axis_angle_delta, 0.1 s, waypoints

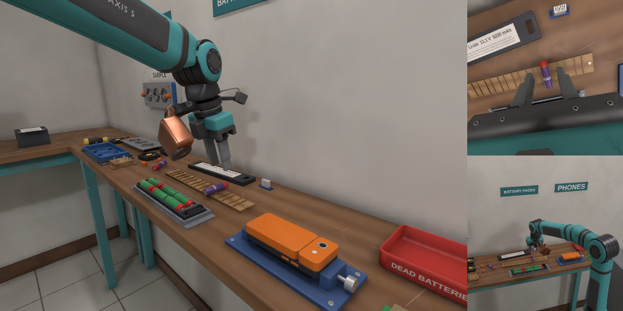R 607 271 81, 20 4 -98, 15 -99 0, 39. Camera 343 -256 271, 48 83 -28, 86 -51 -4

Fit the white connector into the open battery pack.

position: 6.7 -2.4 -0.8; rotation: 0.02 -0.98 -0.18 2.3
